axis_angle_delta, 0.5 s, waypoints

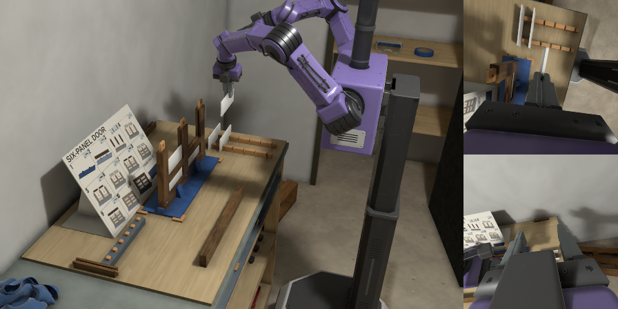R 514 -157 1330, 87 0 -49, 0 -100 0, 60. L 496 7 1163, 0 -27 -96, -100 0 0, 5. Base. Camera -12 1736 1924, 24 -84 -49, -96 -29 3

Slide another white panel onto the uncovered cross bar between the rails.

right position: 0.0 0.0 0.0; rotation: -0.44 0.61 -0.66 0.1
left position: 9.0 8.2 4.7; rotation: 0.90 0.44 -0.04 0.3; gripper: 0.0
base: 0.0 0.0 0.0
